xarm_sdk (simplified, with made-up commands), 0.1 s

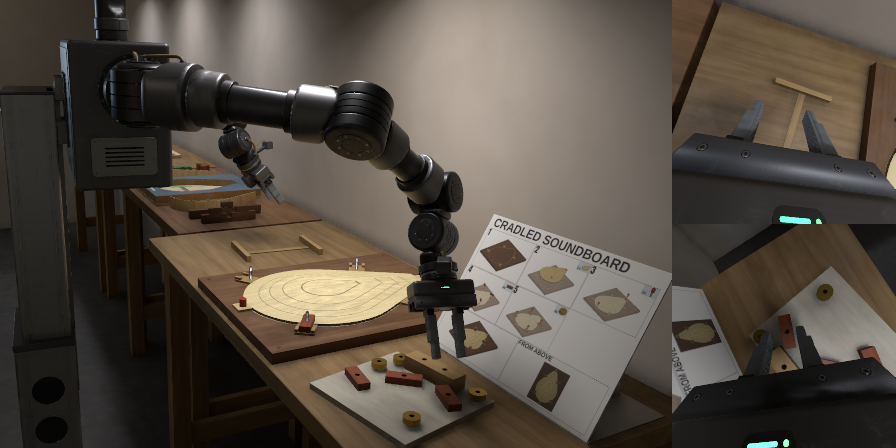R 518 -578 98, -11 -53 -84, -98 20 0, 33. L 532 401 154, 60 8 -80, 13 -99 0, 56. Base. Camera -91 -1453 593, 39 88 -26, 92 -40 4
right.set_servo_cartesian([517.9, -578.3, 97.9, 179.8, -32.7, -101.7])
right.set_gripper_position(258)
left.set_servo_cartesian([531.8, 400.9, 154.2, 179.9, -37.3, 7.8])
left.set_gripper_position(430)
base.move(0.0, 0.0, 0.0)

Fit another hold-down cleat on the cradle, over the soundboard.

right.set_servo_cartesian([517.6, -578.3, 96.3, 179.8, -32.7, -101.7])
base.move(-0.1, 0.0, 0.0)
